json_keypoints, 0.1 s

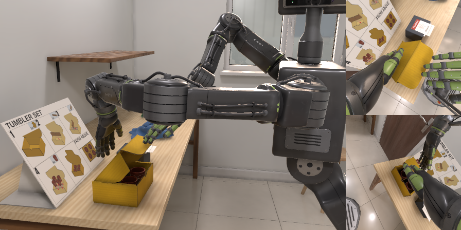R 395 45 179, -5 -4 -100, 76 65 -6, 30, tips 56 103 74, 27 143 96, 4 153 102, -18 145 97, -40 123 85. L 524 150 176, -58 -10 -81, -76 45 48, 29, tips 56 -104 74, 27 -144 97, 4 -153 102, -18 -145 97, -40 -123 85. Base. Camera 103 972 507, 31 -92 -24, -95 -32 1
{"right": {"points": [401.3, 50.1, 298.6, 376.4, 29.4, 180.3, 414.2, 61.6, 177.2], "thumb": [56.0, 103.4, 74.0], "index": [27.0, 143.5, 96.3], "middle": [4.3, 153.0, 101.6], "ring": [-17.6, 145.2, 97.5], "little": [-40.0, 123.0, 85.2]}, "left": {"points": [593.0, 162.6, 273.5, 505.2, 161.0, 188.0, 542.6, 139.0, 164.3], "thumb": [55.8, -103.9, 74.1], "index": [26.6, -143.6, 97.0], "middle": [4.1, -153.0, 102.4], "ring": [-17.6, -144.7, 97.2], "little": [-40.1, -123.0, 85.4]}, "base": [0.0, 0.0, 0.000]}

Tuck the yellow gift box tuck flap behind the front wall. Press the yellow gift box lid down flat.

{"right": {"points": [401.3, 50.4, 298.6, 376.2, 29.7, 180.4, 414.3, 62.3, 177.3], "thumb": [56.0, 103.5, 73.9], "middle": [4.3, 152.9, 101.7], "ring": [-17.5, 145.1, 97.5], "little": [-40.0, 122.5, 85.4]}, "left": {"points": [593.0, 163.4, 273.3, 505.3, 161.7, 187.8, 542.9, 139.6, 164.1], "thumb": [55.8, -103.5, 74.2], "index": [26.5, -143.3, 97.2], "middle": [3.9, -153.5, 101.9], "ring": [-17.8, -144.4, 97.4], "little": [-40.0, -122.1, 86.2]}, "base": [0.1, -0.2, 0.000]}
